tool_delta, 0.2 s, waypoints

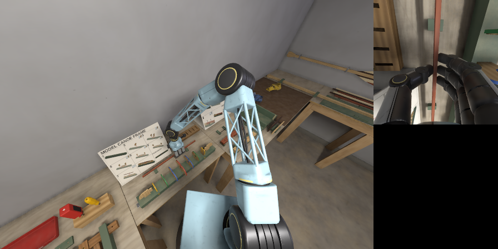R -76 890 498, 6 100 -6, 62 -9 -78, 3, tips 0 -16 175, 30 10 178, 0 10 178, -30 11 178. Base. Camera 951, 0 74 67, 100 0 0

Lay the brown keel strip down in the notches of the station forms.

R500506451500500500497t500523488i500487494m500486494r500487495 B500500500
